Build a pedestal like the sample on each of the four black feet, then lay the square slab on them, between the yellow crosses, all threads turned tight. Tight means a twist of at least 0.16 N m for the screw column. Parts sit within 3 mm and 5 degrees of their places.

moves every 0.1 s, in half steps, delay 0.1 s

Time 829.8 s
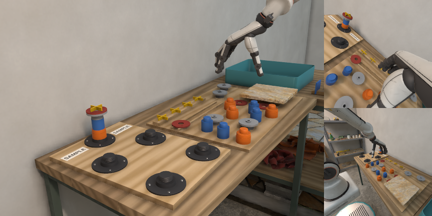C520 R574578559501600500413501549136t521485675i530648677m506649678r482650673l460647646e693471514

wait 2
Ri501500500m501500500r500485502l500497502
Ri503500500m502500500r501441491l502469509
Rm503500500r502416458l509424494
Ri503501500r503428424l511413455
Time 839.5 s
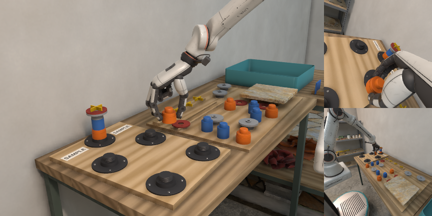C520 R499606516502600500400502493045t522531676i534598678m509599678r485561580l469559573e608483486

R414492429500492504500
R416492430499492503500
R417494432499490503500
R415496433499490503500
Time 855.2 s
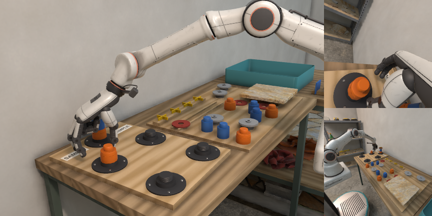C520 R445622489500600501405500468072t521519677i534613678m509613678r486557594l470555585e570522484

R530498483497468499500
R529498481499468498500
R529498481499468498500
R528498480497468499500
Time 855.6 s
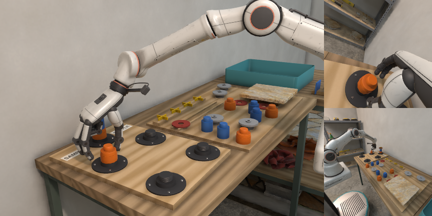C520 R450622485500600501417500445072t521519677i534613678m509613678r486557594l470555585e570522485

R526498480497470499500
R518498487499480498500
hold
hold
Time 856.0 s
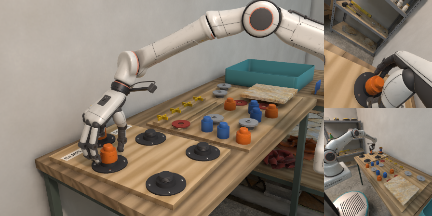C520 R454622481500600500428500431072t521519677i534613678m509613678r486557594l470555585e570523485

hold
hold
hold
R504498498
hold
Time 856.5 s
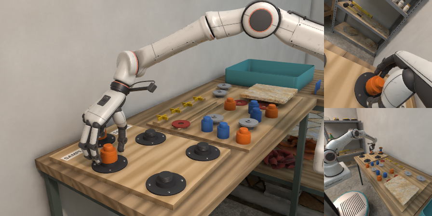C520 R454622481500600500428500431072t521519677i534613678m509613678r486557594l470555585e570523485

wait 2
Rt500505500i500495500m500495500
hold
Rt500505500i500495500m500495500
Rt500504500i500495500m500495500
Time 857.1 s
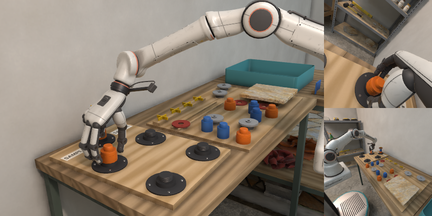C520 R454622481500600500428500431064t522523677i534608678m509609678r486557594l470555585e570523485

Rt500504500i500495500m500495500
Rt500504500i500495500m500495500
Rt500504500i500495500m500495500
Rt500504500i500495500m500495500
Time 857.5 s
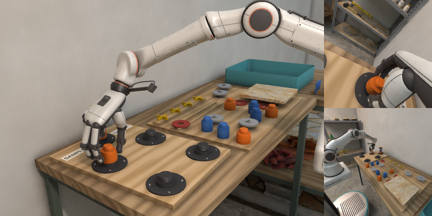C520 R454622481500600500428500431054t522528677i534603678m509603678r486557594l470555585e570523485

Rt500504500i500495500m500495500
Rt500504500i500499500m500499500
Rt500504499i499498499m500499499
Rt500510498i499495499m500496498r500501497l501501497
Rt501516497i499492499m500492498r500500496l501501496
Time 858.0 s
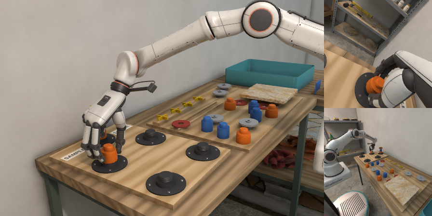C520 R454622481500600500428500431047t522531676i534599678m509600677r486557593l470556584e570523485

Rt501517497i499491499m500492498r500500496
R503498501500516500500t501517497i499491498m500491498r500500496l501501496
R503498501500542500500t501518497i499490498r500500496
R503498501500558500500i499491498r500500496l501501497
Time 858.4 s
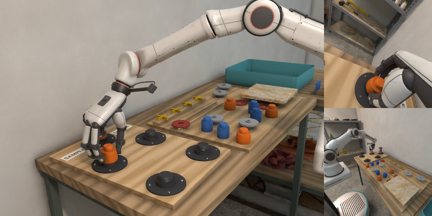C520 R454622481501600499418500442046t520531676i534598678m509599678r486557588l470557579e572518483

R504498503501558502500r500501496l500500497
R504498503503554501500
R504498503503546501500t505518496m499490497r499501496l500501497
R504498503503538501500
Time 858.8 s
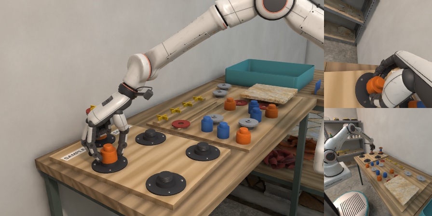C520 R455622480500600499402500479045t518532676i535598678m510600678r486558583l470557576e576509478

R504498503502536499500t507517497r499501497l500501497
R503496501500534500500
R502496499500524500500t508516497r500502498l500501498
R503498501502516499500
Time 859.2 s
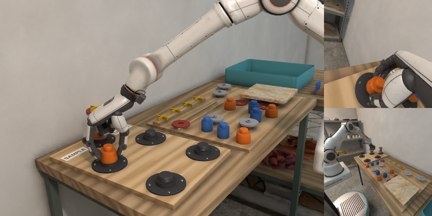C520 R454622481500600499400500501044t518533676i535598678m509599678r486559580l469559573e578507475

R504496503503512501500
R503498501498496501500t509517497i497491498r499502499
hold
R503498501500498500500
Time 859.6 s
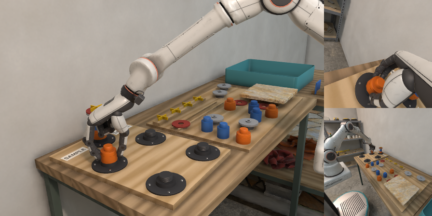C520 R454622481500600499400500501044t520533676i535598678m509599678r485561579l469559572e578507475

hold
hold
Rt504509499i499495499m500496499
R503496501500504500500t500499500i500499500m500499500
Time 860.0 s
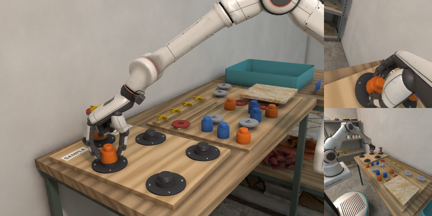C520 R454622481500600499400500501045t520532676i535598678m508599678r485561579l469559572e578507475

Ri500501500m500501500
R503490501t500499500i500502500m500502500
R504458500500500500500t501499500i500503500m500502500
R506426504501500502500t500497500i500503500m500503500
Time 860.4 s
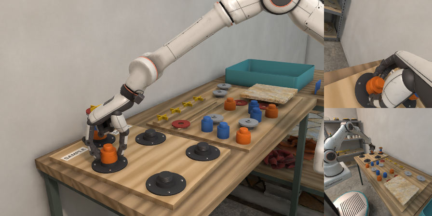C520 R454619481501600499400501502049t519531677i535601678m508601678r485561579l469559572e579506475

R523420520501504502500t501492500i499509500m500508500r500498505l501498504
R542442540500510500500t501487500i499513500m500513500l500498504
R561464559499520498500t501488500i499513500m500513500r500497510l501497508
R573478571501528497500t501492500l500499505
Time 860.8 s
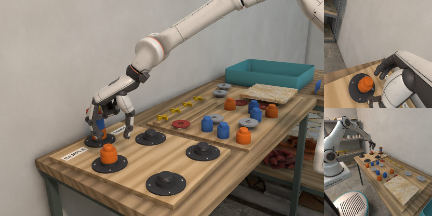C520 R462605488499600500401499510073t521519677i534614678m509614678r485558585l469557577e588495476

R576490572501530497500r500500505l501500505
R578496577501530497500r500500503l501500502
R579500575501530497500r500500503l501500502
R579500575501530497500l500500502
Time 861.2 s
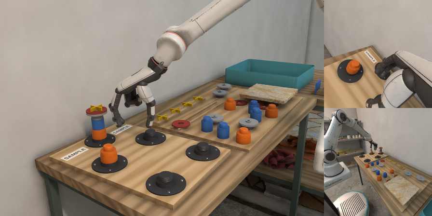C520 R479604504499600499406499533080t521515677i534617678m509617678r486558591l469556582e599487478

R577500576501530497500r500499502l500500502
R578500577501530497500
R578500577501530497500l501499501
R577500576501530497500l501499501
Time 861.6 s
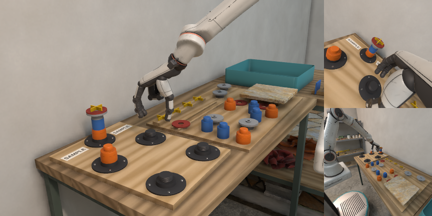C520 R495604520499600499415500553080t521515677i534617678m509617678r486557593l469556584e608482480

R580500576501530497500
R580500576501530497500
R577500576501530497500
R577502576503530496500
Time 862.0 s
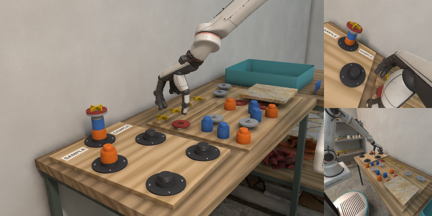C520 R512604537499600499430500571080t521515677i534617678m509617678r486557594l470555584e616479482

R577500576503530496500
R577500576501532497500
R577500576501532497500
R578500577502530499500
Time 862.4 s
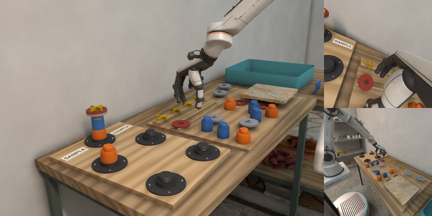C520 R529604553499600499448501585080t521515677i534617678m509617678r486557594l470555584e621477484

R580500576502530499500
R579500575501530497500
R577500576501532497500
R577500576501532497500
